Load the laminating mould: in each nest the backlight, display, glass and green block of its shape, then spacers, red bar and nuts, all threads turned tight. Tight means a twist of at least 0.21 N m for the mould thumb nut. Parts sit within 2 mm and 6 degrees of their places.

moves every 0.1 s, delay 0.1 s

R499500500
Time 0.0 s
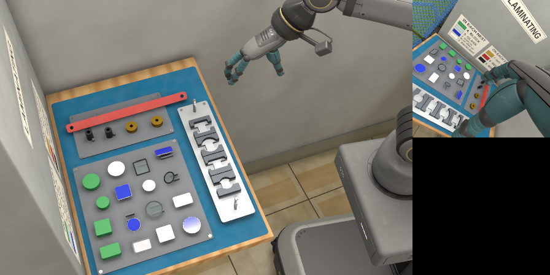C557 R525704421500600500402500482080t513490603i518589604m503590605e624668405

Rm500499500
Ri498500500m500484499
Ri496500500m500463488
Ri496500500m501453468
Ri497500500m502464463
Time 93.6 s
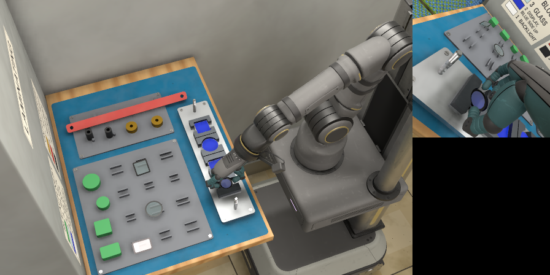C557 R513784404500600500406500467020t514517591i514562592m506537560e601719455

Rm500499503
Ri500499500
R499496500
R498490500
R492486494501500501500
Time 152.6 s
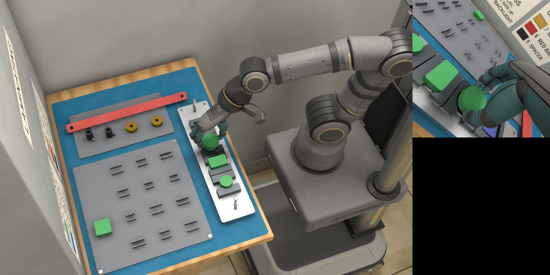C557 R504777432500600500406500466036t513515604i520563605m505564605e605720450

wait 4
R498500500
hold
hold
hold
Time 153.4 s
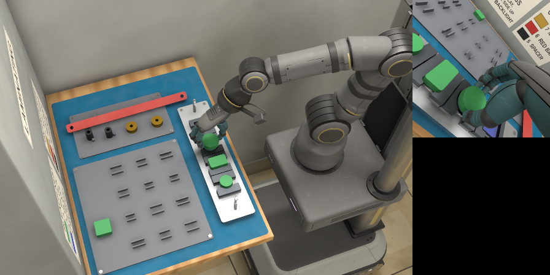C557 R503777432500600500406500466036t513515604i520563605m505564605e604720450

hold
R500501500
R500502500
R500504500
R499504500
R498504501
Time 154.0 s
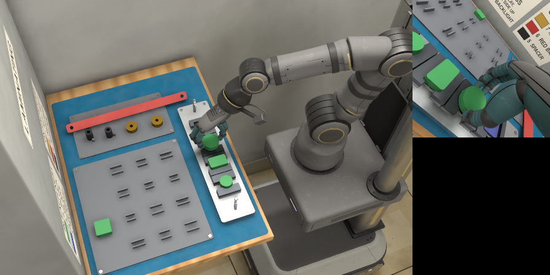C557 R503778432500600500406500466036t513515604i520563605m505564605e604720450

R497502501
R497502501
R498501501
R499501501
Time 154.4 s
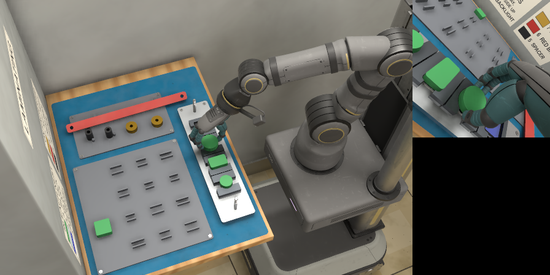C557 R503779432500600500406500466036t513514604i520563605m505563605e603719450

R500501500
hold
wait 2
Rt500509499i499496500m500496499
Rt500503500i500499500m500499500
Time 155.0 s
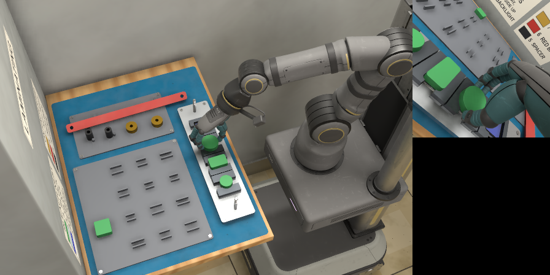C557 R503779432500600500406500466036t513514604i520563605m505563605e604719450

Rt500499500i500501500m500501500
Rt500499500i500501500m500501500
Rt500498500i500502500m500502500
Rt500498500i500502500m500503500
Rt500497500i500503500m500503500
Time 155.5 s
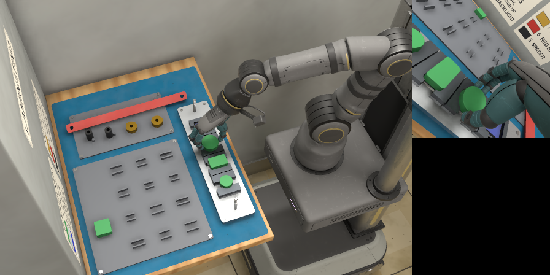C557 R503779432500600500406500466040t513512605i520565605m505565605e604719450

Rm500503500
Rt500499500i500502500
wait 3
R499499500
R499494500
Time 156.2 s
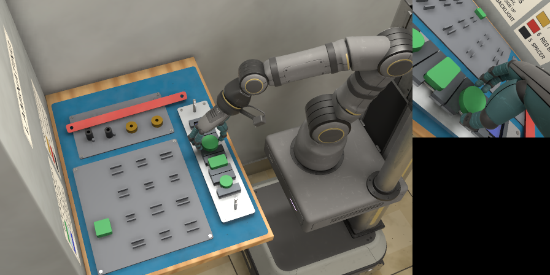C557 R503779432500600500406500466046t513510605i520568605m505569605e604719450

R497488498
R487485489
R475486478t500501500
R462491468500501500500t500505500i499498500m500497500
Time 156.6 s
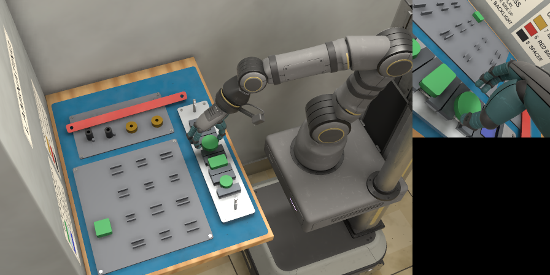C557 R500775429500600500406500466046t513510605i520568605m505569605e601718450

R454496461t500502500i500498500m500498500
R450499457t500504500i500498500m500498500
R449500455500501501500t500499500
R449500455
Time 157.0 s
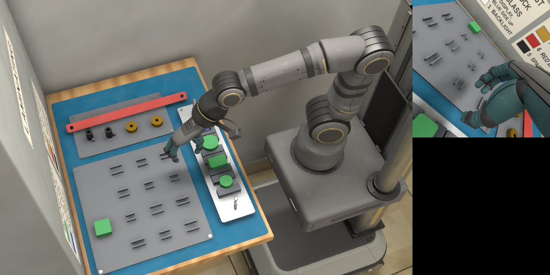C557 R485774416501600501405501467040t513513605i520566605m505567605e583714447

R449500455
R449500455499501500500
R449500455
R448500455499501501500
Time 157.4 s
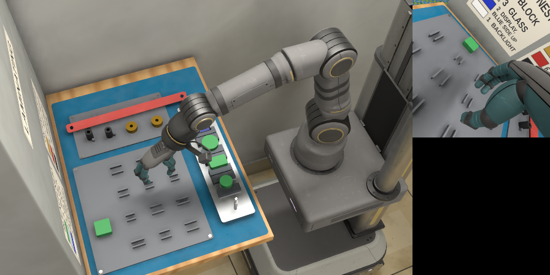C557 R469774401501600501405501468041t513512605i520566605m505566605e562716445

R448500455
R449500455500501501500
R450502456500501501500
R454507460
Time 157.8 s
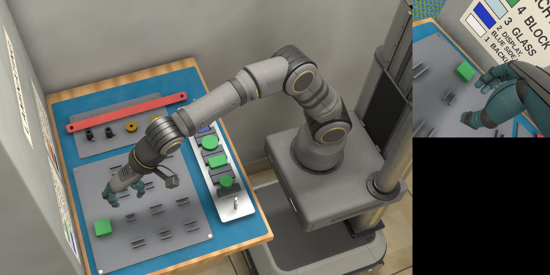C557 R452774386501600500405501469041t513512605i520566605m505566605e542726438

R461513466500501501500
R474517478
R486518489
R495513497
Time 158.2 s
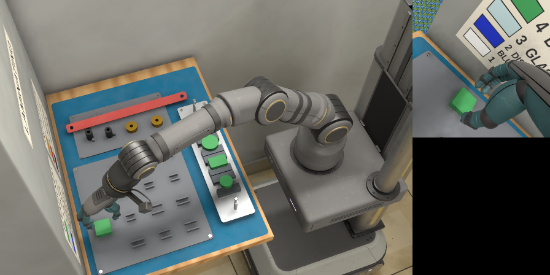C557 R442779377500600501405501470041t513512605i520566605m505566605e532738430

hold
hold
hold
hold
hold
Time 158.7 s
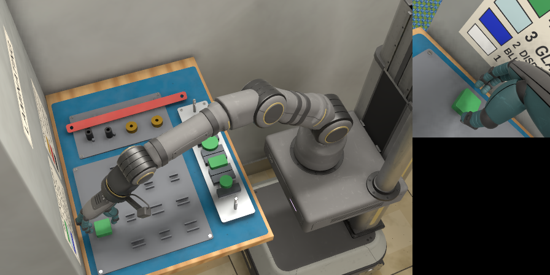C557 R442781377500600500405500470041t513512605i520566605m505566605e532738430

hold
R501499501
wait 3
R499503501
R499507501
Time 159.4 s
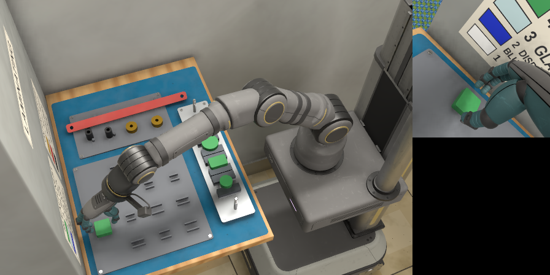C557 R442780377500600500405500470041t513512605i520566605m505566605e532737430

R499511501
R499511501
R499509501
R500506501
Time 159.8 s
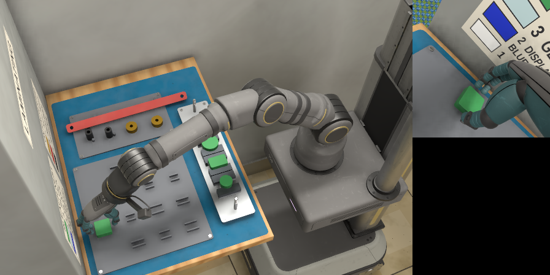C557 R442784377500600500405500470041t513512605i520566605m505566605e532738430

hold
hold
hold
Rt500503500i500497500m500497500
Rt500505500i500495500m500495500
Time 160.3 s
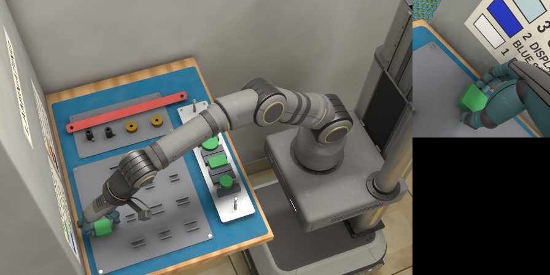C557 R442785377500600500405500470041t513512605i520566605m505566605e532738430

Ri500495500m500495500
Rt500505500i500495500m500495500
Rt500501500i500499500m500499500
Rt500505499i500498499m500498499
Rt500510498i499496499m500496498
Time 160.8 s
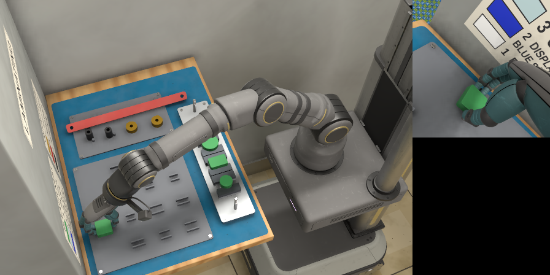C557 R442785377500600500405500470034t513515605i520562606m505562606e532738430

Rt500511498m500495498
Rt501511498i499494500m500494499
Ri500494499
hold
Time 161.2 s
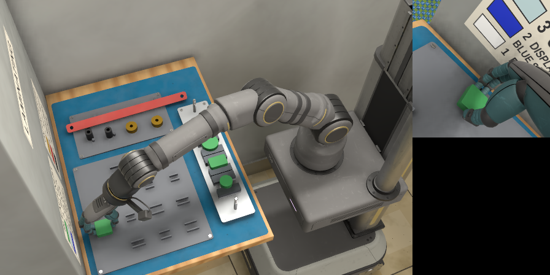C557 R442785377500600500405500470032t513517604i520561606m506561605e532738430

hold
R500492501
R501484502
R506474508
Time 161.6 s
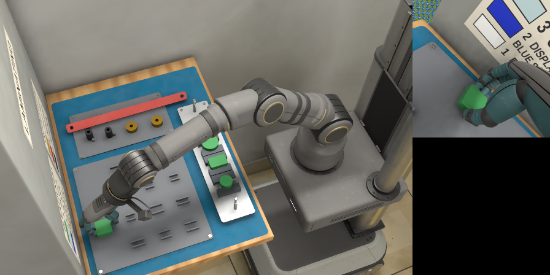C557 R442784377500600500405500470031t513517604i520561605m506561606e532737430

R514469517
R526474531
R536484544
R544494552
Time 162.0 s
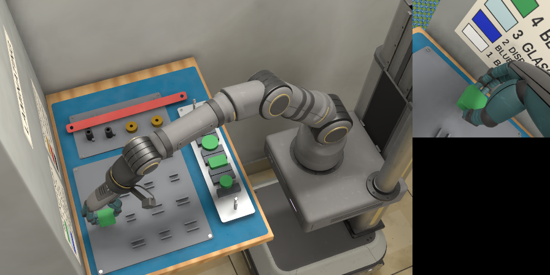C557 R447775383500600500405500470031t513517604i520561605m506561606e540728437

R547498556
R547500556500499499500
R547500556
R547501556
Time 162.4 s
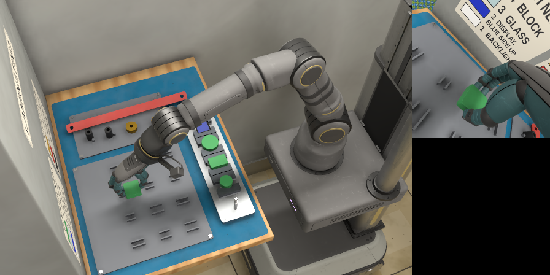C557 R462774401499600500405499469031t513517604i520561605m506561606e559717446

R547500556
R547500556500499499500
R546500556
R546500556e554502494
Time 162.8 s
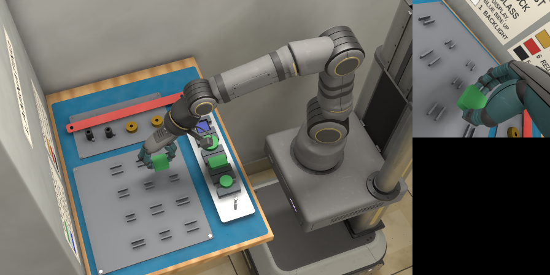C557 R477775419500600500405500469031t513517604i520561605m506561606e579714447

R546500555
R544500552500499499500
R539502547
R529505536
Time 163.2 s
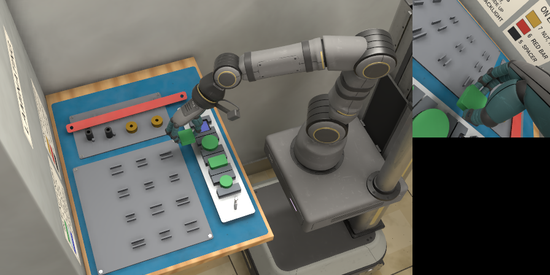C557 R492775437500600500405500468031t513517604i520561605m506561606e595716445

R519508524
R510507512
R504505505
hold
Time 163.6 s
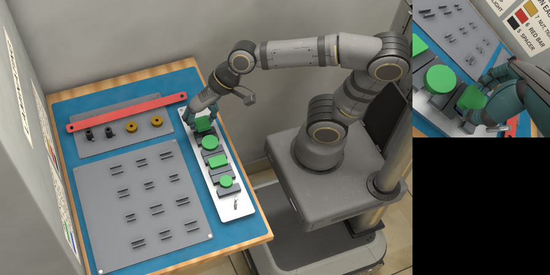C557 R499777445500600500405500467031t513517604i520561605m506561606e599718445

hold
hold
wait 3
R498500500
hold
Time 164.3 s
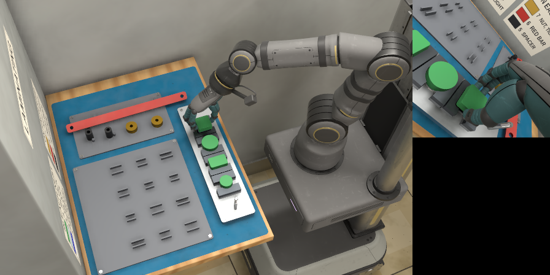C557 R499777445500600500405500467031t513517604i520561605m506561606e599718445

hold
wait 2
R500501500500499500500
R500503500
R499504501
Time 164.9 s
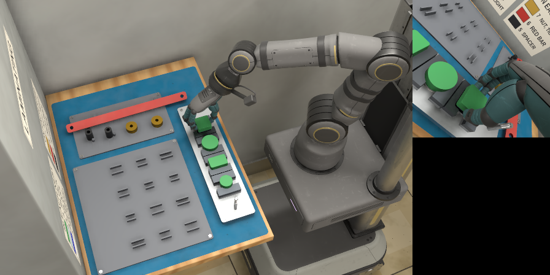C557 R499778445500600500406500467031t513517604i520561605m506561606e598717446

R499504501500499500500
R498503501
R497502501
R497502501
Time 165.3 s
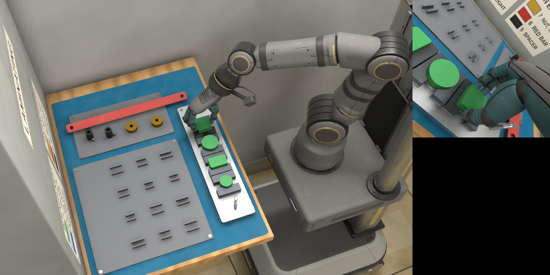C557 R498779445500600500406500466031t513517604i520561605m506561606e598717446

R497502501
R499501500
R500501500
hold
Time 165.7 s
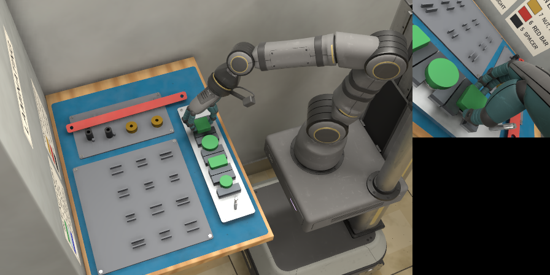C557 R498779445500600500406500466031t514516604i520561605m506561606e597717446

hold
Rt501509499i499496500m500496499
Rt500503500i500499500m500499500
Rt500499500i500501500m500501500
Rt500499500
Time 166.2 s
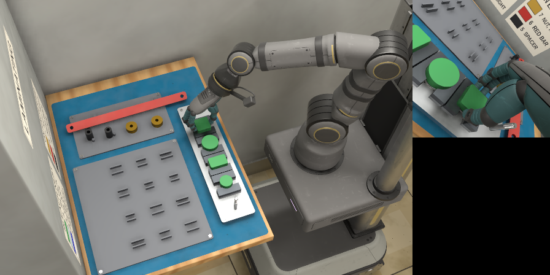C557 R498779445500600500406500466033t514516605i520561606m506561606e597717446

Rt500498500i500502500m500502500
Rt500498500i500503500m500503500
Rt500497500m500504500
Rt500499500m500504500
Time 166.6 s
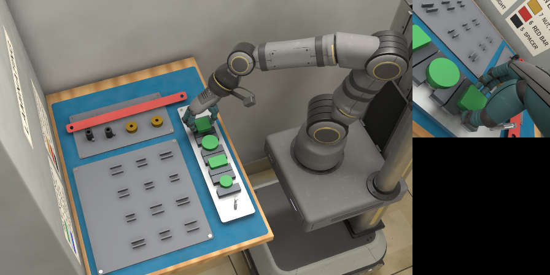C557 R498779445500600500406500466037t513513605i520564605m506563605e597717446

hold
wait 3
R499499500
R498493500
R494487500m500501501
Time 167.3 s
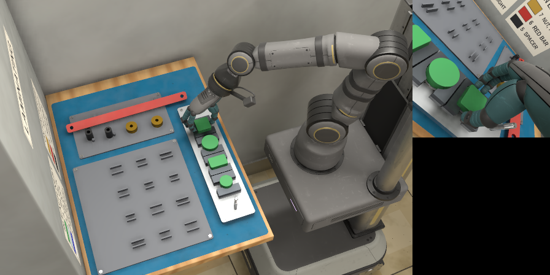C557 R498779445500600500406500466040t513512605i520565605m506566605e597717446

R478484499i500501500m500501500
R459486498t499504500i500497500m500497500
R442492498t499506500i500495500m500494500
R432496497i500495500m500494500
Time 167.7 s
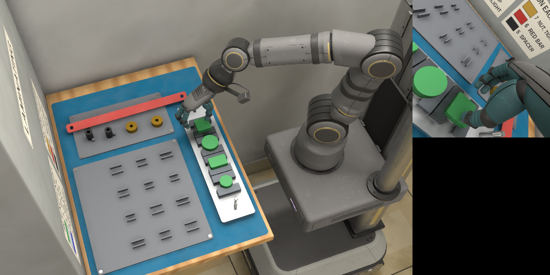C557 R490774445501600500406501466037t513514605i520564605m506565606e588715447

R427499497t500505500i500495500m500494500
R425500497500501501500t500503499i499498499m500498499
R425501497t501508498i499496499m500496498
R426501497t500501500i500499500m500499500
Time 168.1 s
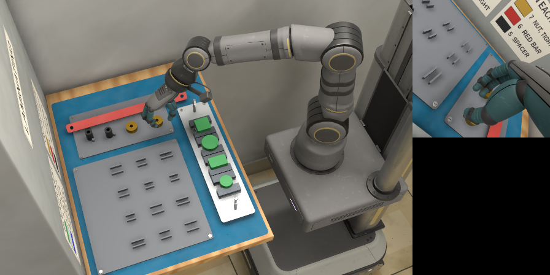C557 R467774444501600500406501466026t513520604i520558605m506559605e565716451

R429502496t500503500i500498500m500497500
R435504497t500506499i500497500m500497500
R451508498t500499500i500501500m500500501
R468511499m500501501
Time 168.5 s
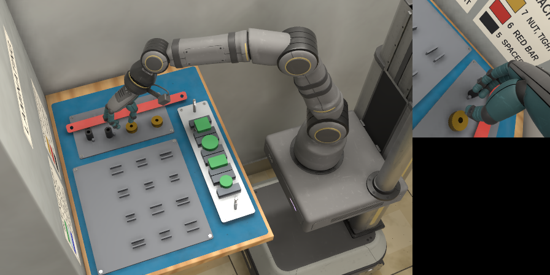C557 R444775443501600500406501467018t513525604i520555605m506556605e544724452

R484509500
Rm500501500
hold
hold
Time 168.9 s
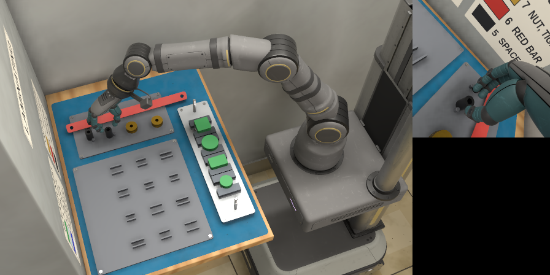C557 R439777442500600500406500467023t513522604i520558605m506557606e541726452

hold
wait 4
R501504500
R501508499
R501511499
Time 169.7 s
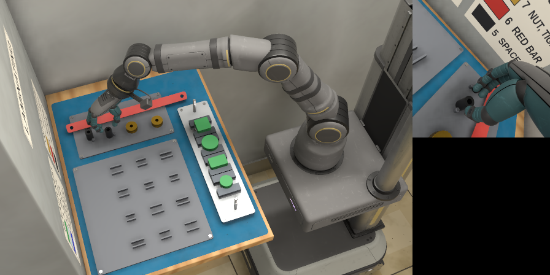C557 R439778442500600500406500467024t513521604i520558605m506558606e541726452

R500511500
R500509500
R500506500
hold
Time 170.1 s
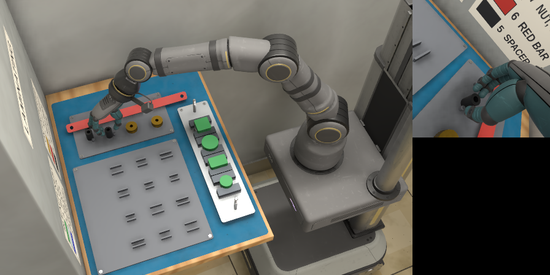C557 R439782442500600500406500467024t513521604i520558605m506558606e541726452

hold
hold
Rt500504500i500496500m500494499
Ri500491500
Rt500504500i500496500m500495500
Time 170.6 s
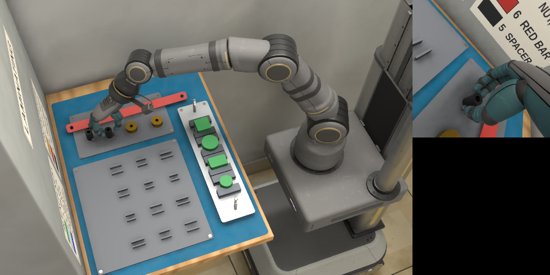C557 R439782442500600500406500467020t513523604i520556605m506555605e541726452

Rt500503500i500496500
Rt500503500i500497500m500501500
Rt500499500i500499500m500499500
Rt500503499m500497499
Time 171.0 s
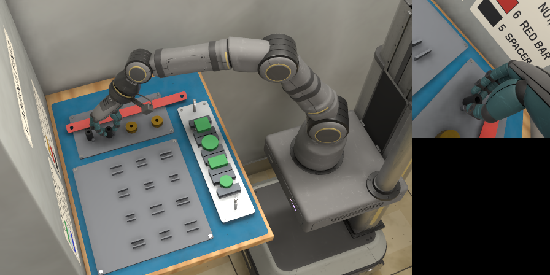C557 R439782442500600500406500467014t513526604i520551606m506553605e541726452

Rt500507498i499498499m499495498
Rt500507498
Ri499497499
Rm500496499
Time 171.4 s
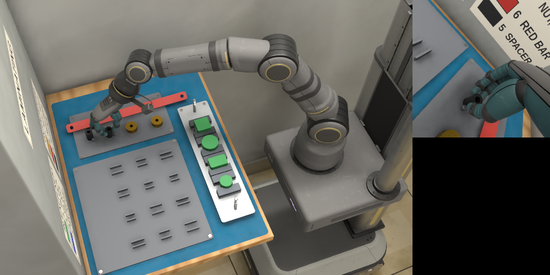C557 R439782442500600500406500467012t513527604i520551605m505552605e541726452

Ri500496499
hold
Rt500506499
R500499500t500507498m500495498
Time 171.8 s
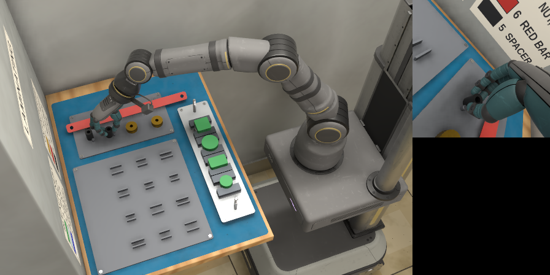C557 R439782442500600500406500467012t513527604i520551605m505552605e541726452

R500495500
R500488500t500508498
R500476500i499496499
R501466500
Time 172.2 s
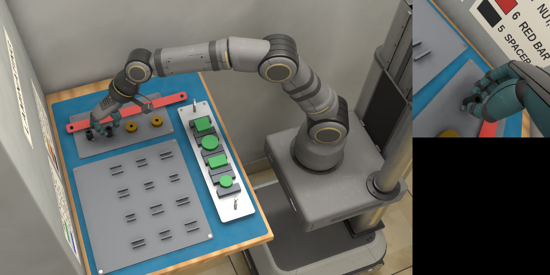C557 R439780442500600500406500467011t513527604i520550605m505551605e541726452

R507457496
R516455490
R531465479t500509497m500494498
R544480470
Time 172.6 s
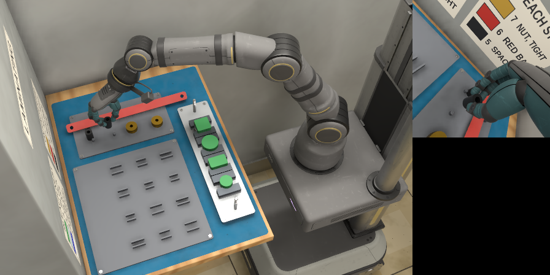C557 R442767440500600500406500467011t513527604i520550605m505551605e545723451

R553492464
R557498462
R558499462
R557500462
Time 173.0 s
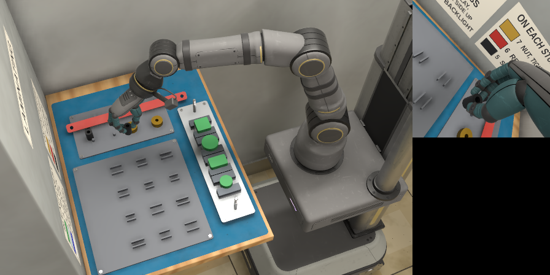C557 R459763429499600500406499467011t513527604i520550605m506551605e563716448

R557500462
R557500462
R557500461
R557500462
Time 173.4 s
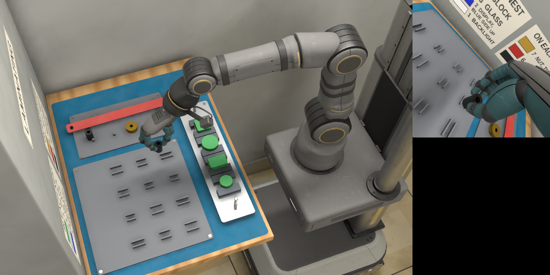C557 R478763416499600500406499467011t513527604i520550605m506551605e579714448

R557500462
R557500462
R556500462e538508500
R555500462
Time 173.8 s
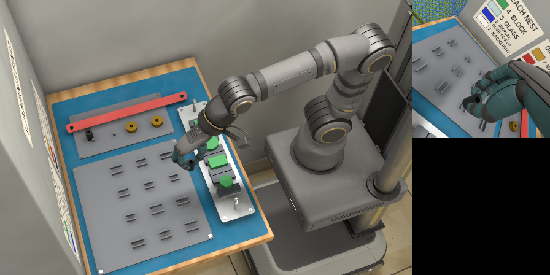C557 R497763404499600500406499467011t513527604i520550605m506551605e593716449

R552502465
R547504468
R535507477
R522509485
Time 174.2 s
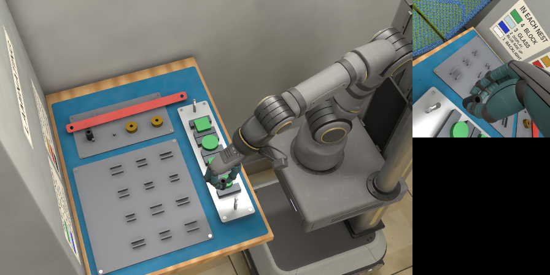C557 R514764392499600500406500467011t513527604i520550605m506551605e602719449

R511507493
R504505497
hold
R499500500
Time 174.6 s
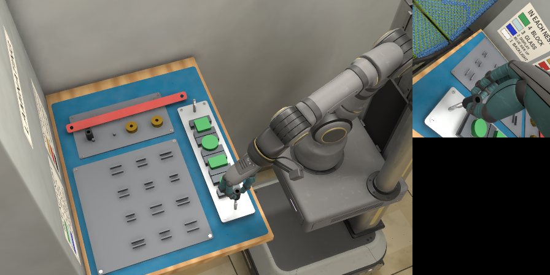C557 R519766389500600500406500467011t513527604i520550605m506551605e604719450

hold
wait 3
R498500500
hold
hold
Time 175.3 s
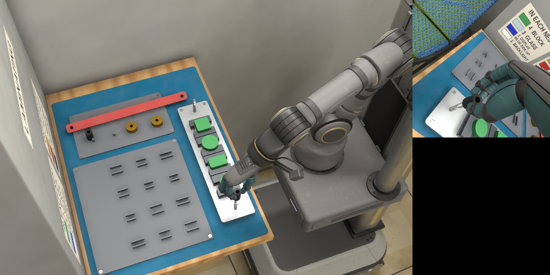C557 R518766389500600500406500467011t513527604i520550605m506551605e603719450

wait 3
R500501500
R500503500
R500504500
R499505500
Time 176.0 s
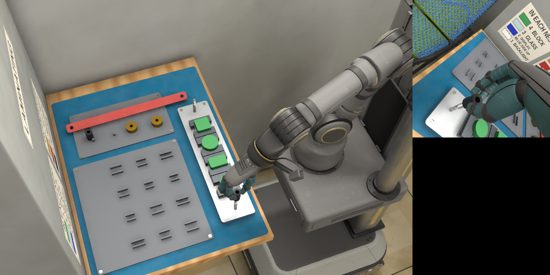C557 R518767389500600500406500467011t513527604i520550605m506551605e603719450

R499505500
R499505501
hold
hold
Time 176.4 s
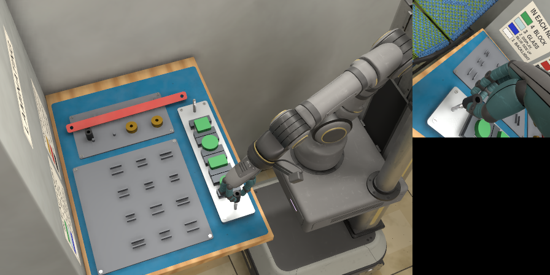C557 R518769389500600500406500467011t513527604i520550605m506551605e603719449

R499500500
hold
hold
R499505500
R499512500
